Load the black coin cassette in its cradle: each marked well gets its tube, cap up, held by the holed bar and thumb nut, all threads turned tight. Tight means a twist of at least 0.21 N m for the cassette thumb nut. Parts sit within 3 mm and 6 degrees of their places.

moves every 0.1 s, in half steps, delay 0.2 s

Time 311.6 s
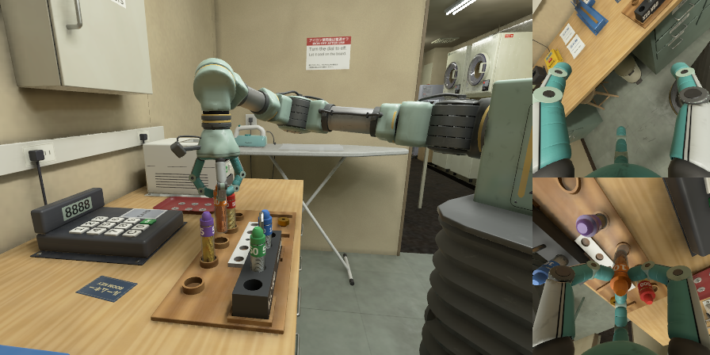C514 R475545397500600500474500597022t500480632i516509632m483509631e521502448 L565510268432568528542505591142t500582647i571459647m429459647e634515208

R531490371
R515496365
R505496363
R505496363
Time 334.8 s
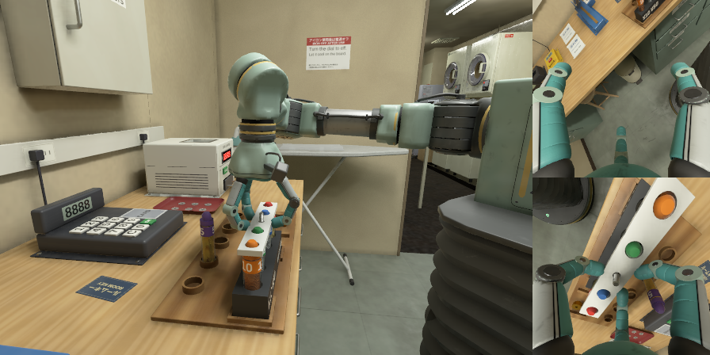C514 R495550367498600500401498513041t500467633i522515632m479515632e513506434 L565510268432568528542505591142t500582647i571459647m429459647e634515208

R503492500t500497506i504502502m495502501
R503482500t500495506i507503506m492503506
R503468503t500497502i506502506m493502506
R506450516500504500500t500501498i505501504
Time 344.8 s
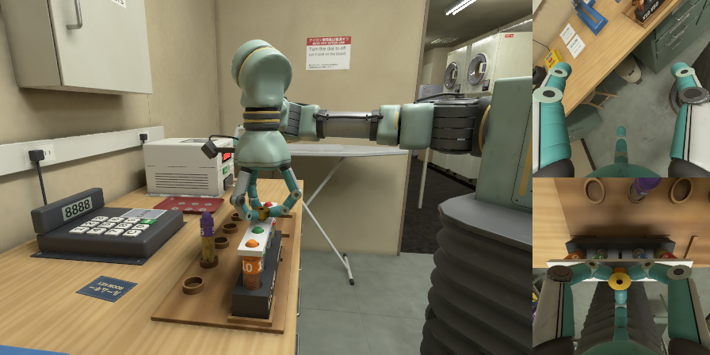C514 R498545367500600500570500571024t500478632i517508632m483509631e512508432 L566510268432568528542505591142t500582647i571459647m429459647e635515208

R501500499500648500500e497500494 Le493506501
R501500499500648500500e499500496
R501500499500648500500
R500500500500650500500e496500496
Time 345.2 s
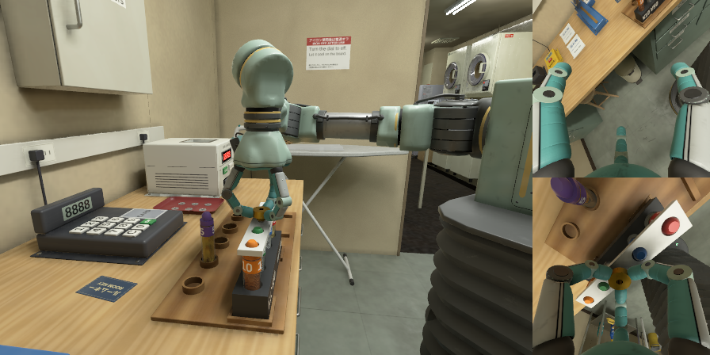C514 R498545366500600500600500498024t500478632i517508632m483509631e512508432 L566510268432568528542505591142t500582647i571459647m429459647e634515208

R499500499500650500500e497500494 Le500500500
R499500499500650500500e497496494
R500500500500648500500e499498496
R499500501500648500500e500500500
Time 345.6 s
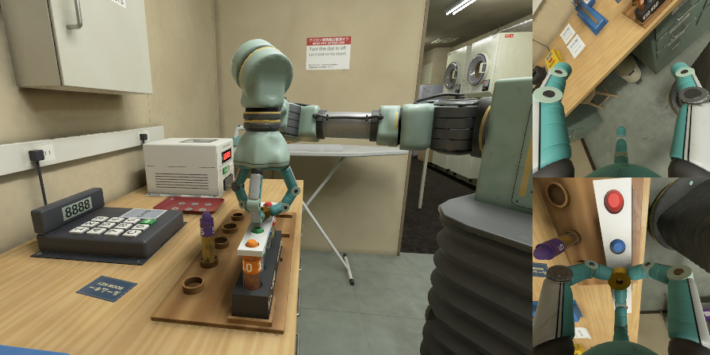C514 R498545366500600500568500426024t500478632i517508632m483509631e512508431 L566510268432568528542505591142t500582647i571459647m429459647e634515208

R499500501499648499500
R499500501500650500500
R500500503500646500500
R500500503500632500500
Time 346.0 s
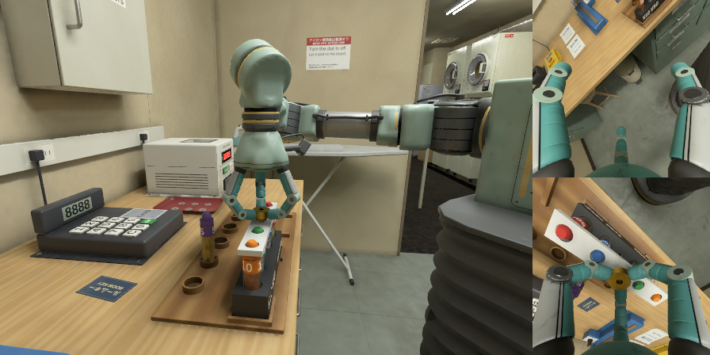C514 R498545366500600500494500400024t500478632i517508632m483509631e512508431 L566510268432568528542505591142t500582647i571459647m429459647e635515208

R500500503500610500500
R501500501500574500500
hold
hold
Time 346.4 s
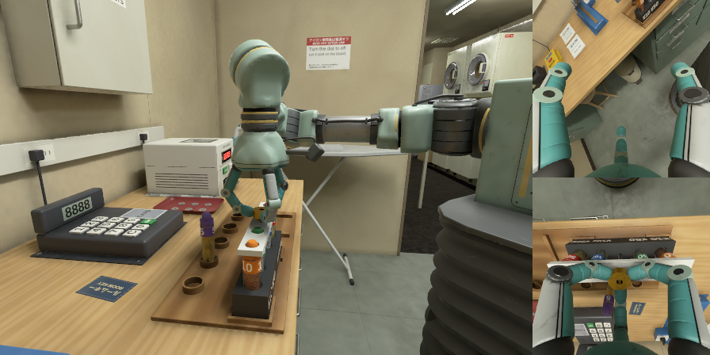C514 R497545366500600500431500428024t500478632i517508632m483509631e511511430 L566510268432568528542505591142t500582647i571459647m429459647e635515208

hold
hold
R503500503t500505498i496497498m504494497
R503498503500494500500t500502499i499499499m502498499
R504498504500480500500t500499500i501500500m499500500
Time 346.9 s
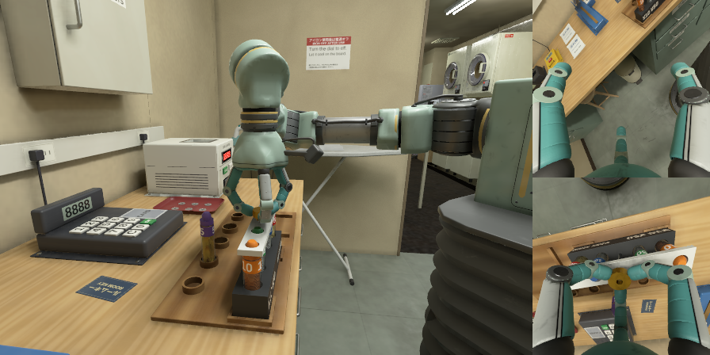C514 R497545366500600500423500436024t500478632i517508632m483509631e511512429 L566510268432568528542505591142t500582647i571459647m429459647e635515208

R504496504500458500500t500498500i502501500m498501500
R504496504500422500500t500497500i503501500m497502500
R503496503500390500500t500496500i503501500m497502500
R504496502500366500500t500498500m498501500
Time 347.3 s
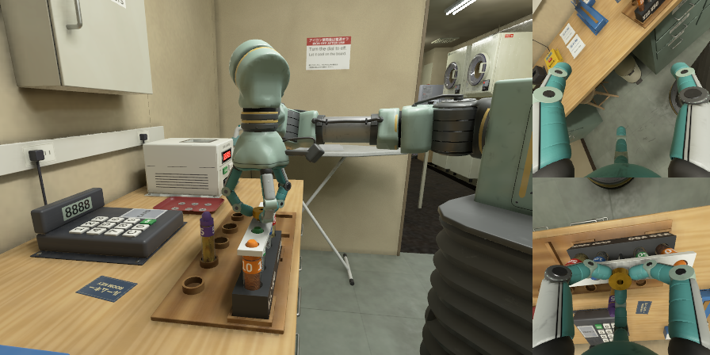C514 R497545366500600500431501427028t500477632i519510632m482509632e511512430 L565510268432568528542504591142t500582647i571459647m429459647e635515208

R503498500500356500500i502501500m498501500
R503498500500354500500i502502500m498501500
R501498501499354499500m498502501
R501498501499354499500t500500501
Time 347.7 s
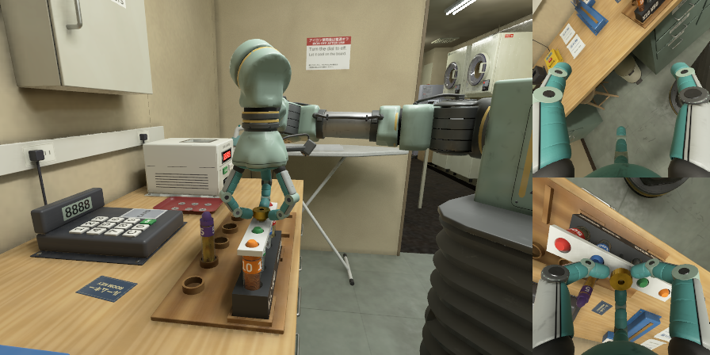C514 R498545366500600501495501400033t500474632i522511632m479511632e512508431 L566510268432568528542505591142t500582647i571459647m429459647e635515208

R501498501499352499500
R503498500500352500500
R503496500499352501500
R503496500499352501500
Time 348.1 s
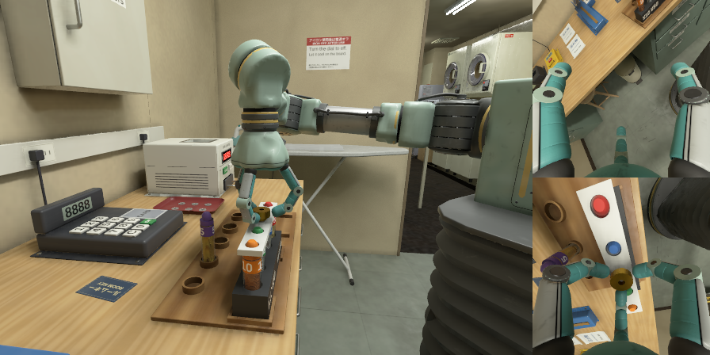C514 R498545366501600500568500427036t500474633i523512632m478513633e513503433 L565510268432568528542505591142t500582647i571459647m429459647e635515208

R501496501499352501500
R501498501500354500500
R501498501500354500500
R501498501500354500500
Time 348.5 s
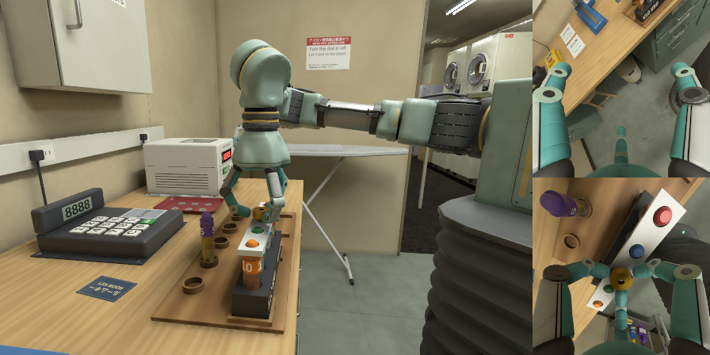C514 R498545366500600500600500498036t500474633i523512632m477513633e514499433 L566510268432568528542505591142t500582647i571459647m429459647e635515208

R503498500500352500500
R501496501500352500500
R501496501500352500500
R501496501500352500500
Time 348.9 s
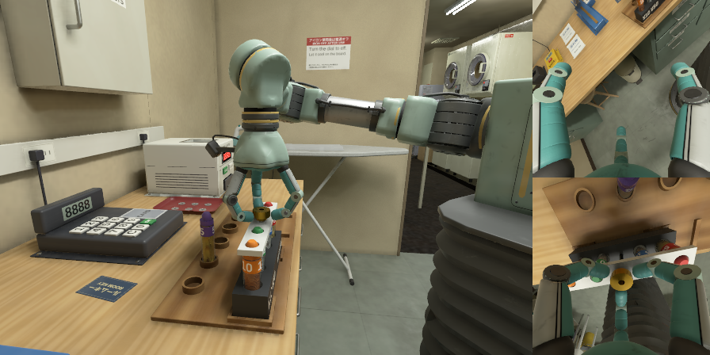C514 R498545366500600500571500571036t500474633i523512632m477513633e514495434 L565510268432568528542505591142t500582647i571459647m429459647e635515208

R503498500499352501500
R503498500500352500500
R503498500500352500500
R501498501500354500500
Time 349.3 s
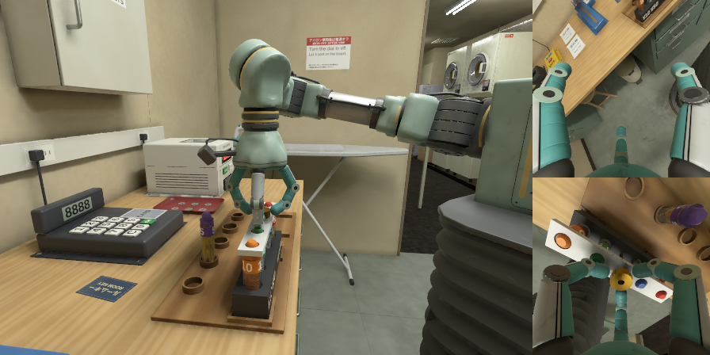C514 R498545366500600500498500600036t500474633i523512632m477513633e515492434 L565510268432568528542505591142t500582647i571459647m429459647e635515208

R501496501500354500500
R501498501500352500500
R501496501500352500500
R503498500500352500500
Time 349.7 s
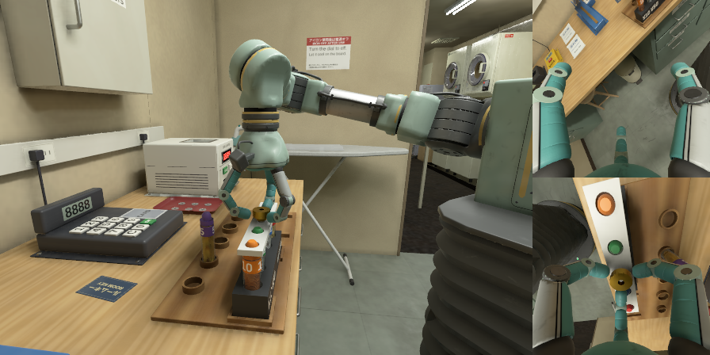C514 R498545366500600500427500568036t500474633i523512632m477513633e516489434 L565510268432568528542505591142t500582647i571459647m429459647e635515208

R501498501500356500500t500505500i497499501m504498500
R503498500500374500500t500506500i496499501
R501498501500402500500i496498500m504498500
R501496501500442500500t500504500i495498500m504498500
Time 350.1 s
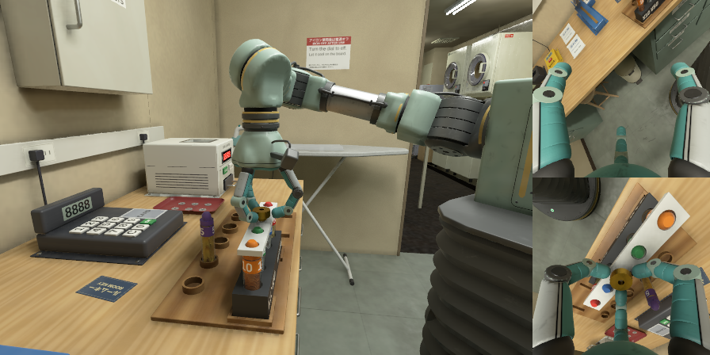C514 R498545366500600500400500495032t500476633i522512633m479512633e516487434 L566510268432568528542505591142t500582647i571459647m429459647e635515208

R501498501500480500500t500498500i495497500m504498500
R500498500500524500500t500498499m500500499
R501498501500560500500t500502498i497498498m504498498
R503498500500596500500t500506497i494497495m507497496
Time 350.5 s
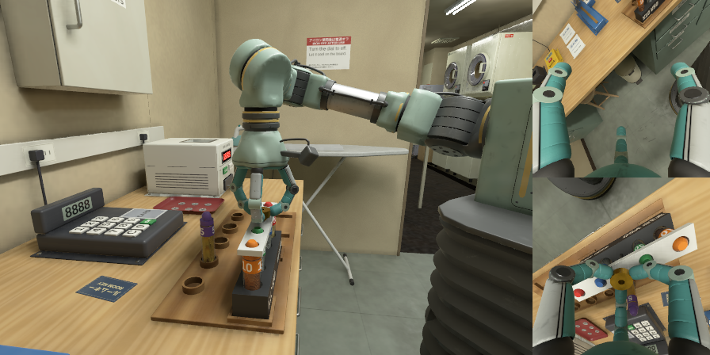C514 R498545366500600500407500464026t500478633i518510634m482510633e517486434 L566510268432568528542505591142t500582647i571459647m429459647e635515208

R503498503500620500500
R501498501500634500500i493498496m507495496
R501498501500640500500i493498496
R501498501500642500500m506495496
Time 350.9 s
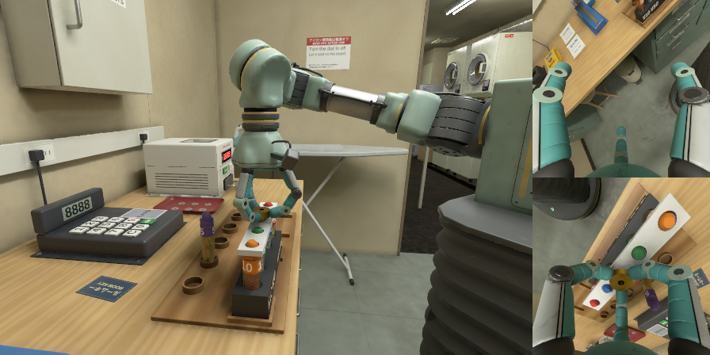C514 R498545366500600500401500513024t500479632i517509632m483511632e516487434 L565510268432568528542504591142t500582647i571459647m429459647e635515208

R501496501499642501500
R501496501499644501500i492498496
R503498500500644500500t500505497i491498495m508494495
R503498500500644500500i492498496m507495496
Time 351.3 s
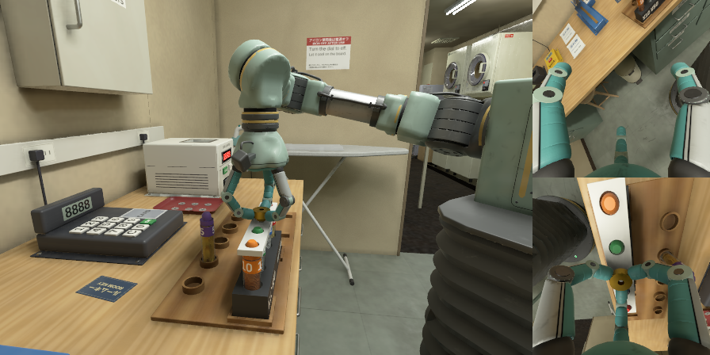C514 R498545366500600500438500578024t500479632i517508632m483510632e516490434 L566510268432568528542505591142t500582647i571459647m429459647e635515208

R503496500500644500500
R503496500500642500500t500504498i493498496m506495496
R503496500500642500500i492498496m507494495
R503498500500642500500i493499496m506495495
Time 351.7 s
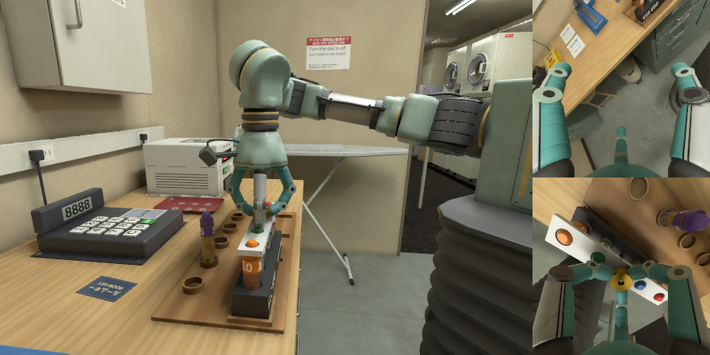C514 R498545366500600500511500599024t500480632i517509632m483510632e515493434 L565510268432568528542505591142t500582647i571459647m429459647e635515208

R503496500500644500500
R503498500501644501500i492498496m507494495e495514494
R503496500500644500500t500505497i491498495m508494495
R503496500500644500500i490497494m509493494
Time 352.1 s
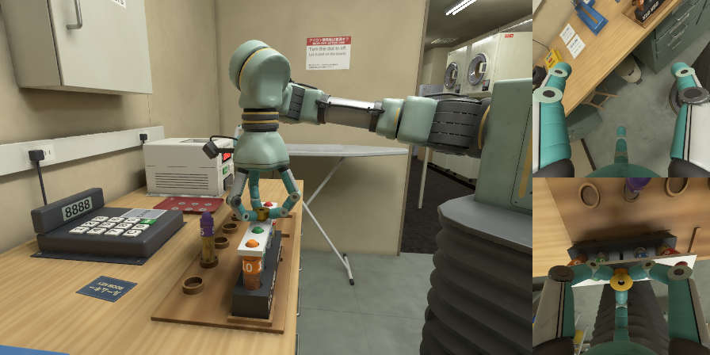C514 R498545366500600500578500563024t500480632i517509632m483510632e514496434 L565510268432568528542505591142t500582647i571459647m429459647e635515208

R503496500500644500500t500506497
R503496500500644500500
R501496499500642500500
R501496499500642500500
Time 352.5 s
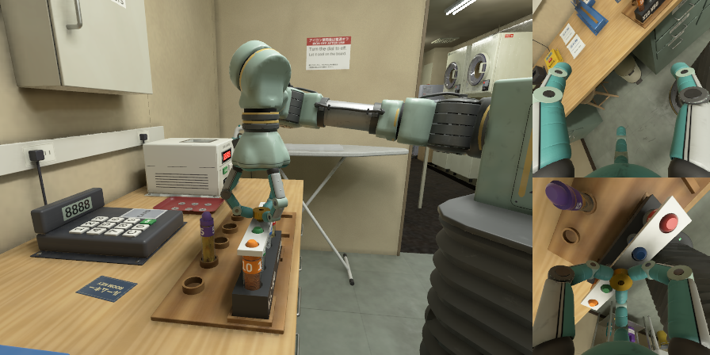C514 R498545366500600500599500490024t500480632i517509632m483510632e514499434 L565510268432568528542505591142t500582647i571459647m429459647e635515208

R503496500500642500500
R503496500500644500500
R501496499500644500500
R500496500500644500500
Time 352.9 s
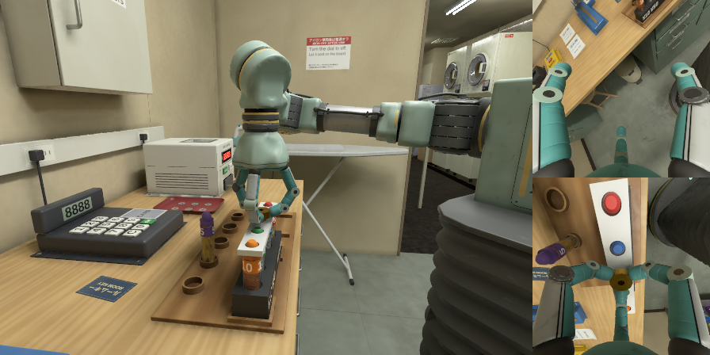C514 R498545366500600500564500423024t500480632i517509632m483510632e513502433 L565510268432568528542505591142t500582647i571459647m429459647e635515208

R500496500500644500500
R500496500500642500500
R501496501500640500500
R501496501500628500500
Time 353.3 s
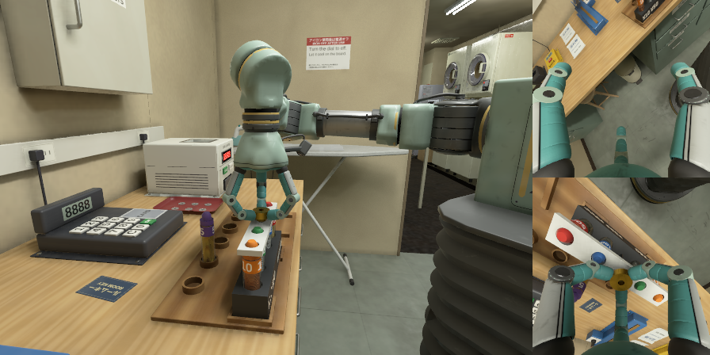C514 R498545366500600500491500400024t500480632i517509632m483510632e512507432 L566510268432568528542505591142t500582647i571459647m429459647e635515208

R501496501500608500500
R501496501500572500500t500505497i491499496m508494495
Rm509494494
R501496501500514500500m508495494
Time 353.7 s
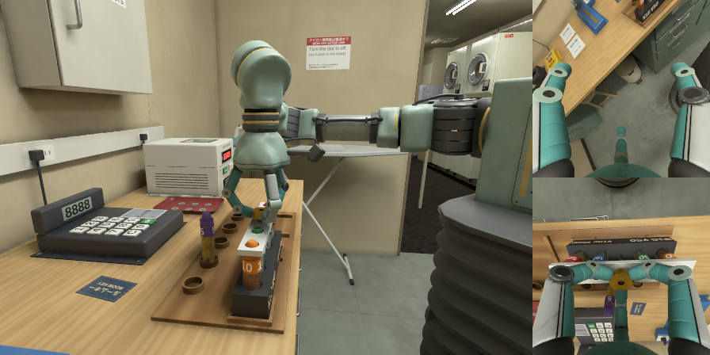C514 R498545366500600500431500428024t500480632i517509632m483510632e512511431 L565510268432568528542505591142t500582647i571459647m429459647e635515208

Rt500504497i492499496m507495495
Rt500504498i493499497
Ri492499496m508495495
Rt500502499i496499498m504497498
Rt500501500i499500500m501500500
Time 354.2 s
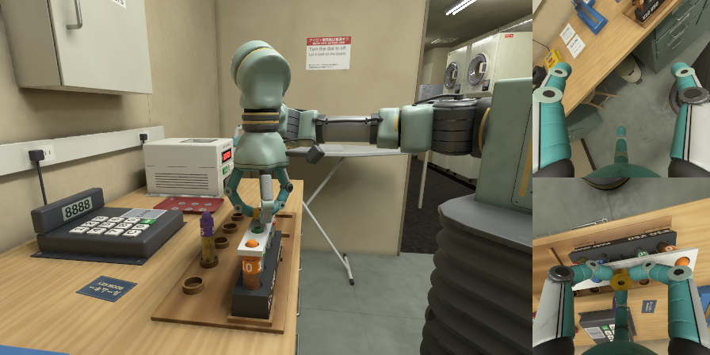C514 R498545366500600500423500436024t500479632i517510632m483510632e512512430 L566510268432568528542505591142t500582647i571459647m429459647e635515208

R501496501500488500500t500499500i501501500m499501500
R501498501500472500500t500497500i502502500m498501500
R501498501500442500500t500496499i503502499m497502499
R501498501500406500500t500496500m497502500
R503498500500378500500t500498500i503502500
R503498500500360500500m498501500
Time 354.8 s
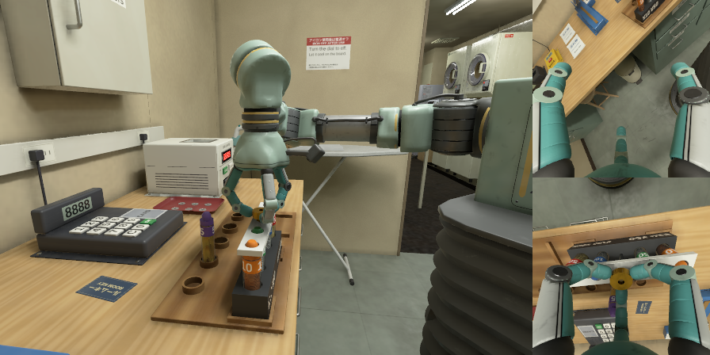C514 R498545366500600500432500427030t500476632i519511633m481512632e512511430 L565510268432568528542505591142t500582647i571459647m429459647e635515208

R503498500500354500500
R501498501500352500500m499500500
R501496501500352500500
R501498501500354500500
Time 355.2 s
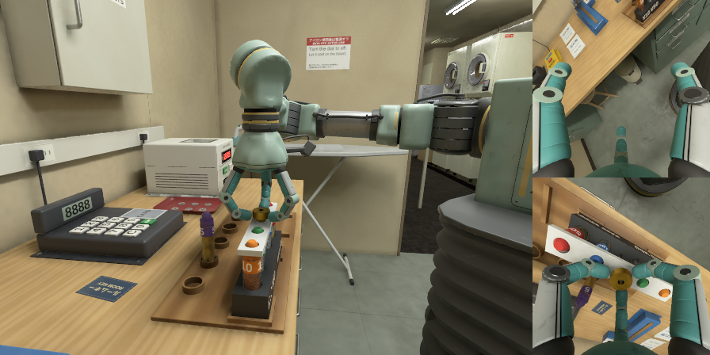C514 R498545366500600500494500400035t500474632i522513632m478513632e512506432 L566510268432568528542505591142t500582647i571459647m429459647e635515208

R503498500500354500500
R503498500500354500500
R503496500500352500500
R501496501500352500500
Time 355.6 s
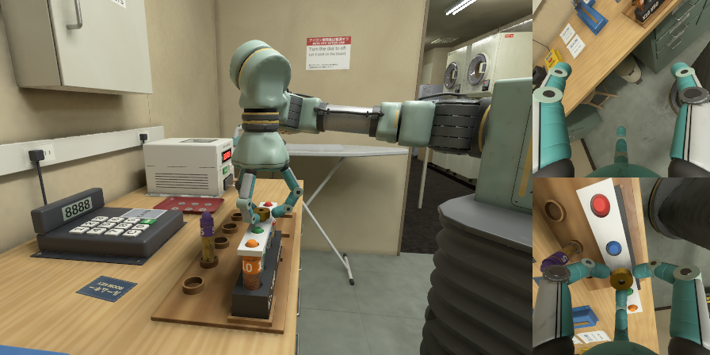C514 R497545366500600500568500427036t500474632i522513633m478513632e513502433 L565510268432568528542505591142t500582647i571459647m429459647e635515208

R503498503500352500500
R501498501500352500500
R501498501500352500500
R503496500500352500500
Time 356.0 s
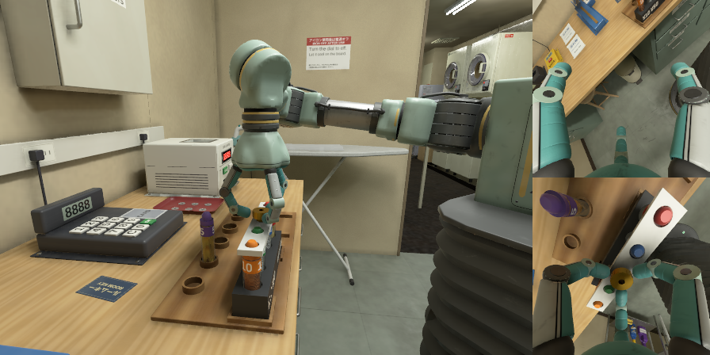C514 R498545366500600500600500498036t500474632i522513633m478513632e514498434 L566510268432568528542505591142t500582647i571459647m429459647e635515208

R503496500500354500500
R503498500500354500500
R501498501500354500500
R501498501500352500500
